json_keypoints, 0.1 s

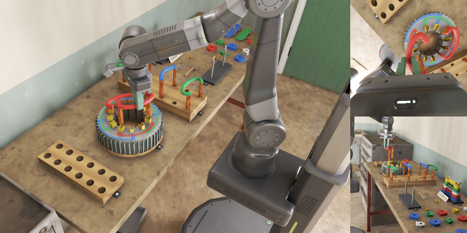R 435 161 224, -3 0 -100, 86 -50 -2, 15. Base. Camera -65 776 891, 37 -64 -67, -84 -54 5
{"arm": {"points": [438.1, 161.0, 343.7, 419.6, 170.2, 224.2, 450.1, 152.4, 223.3]}, "base": [0.0, 0.0, 0.000]}

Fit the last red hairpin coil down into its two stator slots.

{"arm": {"points": [438.1, 161.1, 335.2, 426.8, 167.0, 215.4, 444.4, 156.9, 215.0]}, "base": [0.0, 0.1, 0.000]}
